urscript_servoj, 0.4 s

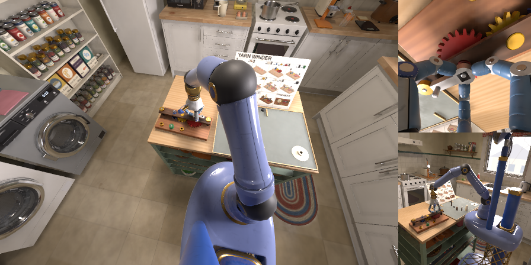R joints -38 35 -6 96 4 51 8, 464 268 85, -2 -2 -100, 92 40 -2, 24, tips 0 -21 132, 18 9 131, -17 9 132. Torso joints 585. Base. Camera 5 163 712, 49 9 -87, 18 -98 0
servoj([-0.6640, 0.6104, -0.1003, 1.6749, 0.0638, 0.8835, 0.1323])
rq_move(212)
set_thumb([0.000, -0.021, 0.132])
set_index([0.018, 0.009, 0.131])
set_middle([-0.017, 0.009, 0.132])
set_torso([0.585])
set_base([0.000, 0.000, 0.0000])

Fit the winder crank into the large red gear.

servoj([-0.6636, 0.6150, -0.0996, 1.6791, 0.0640, 0.8736, 0.1317])
rq_move(238)
set_thumb([0.000, -0.010, 0.125])
set_index([0.003, -0.001, 0.120])
set_middle([-0.002, 0.000, 0.121])
set_base([0.000, 0.000, -0.0001])
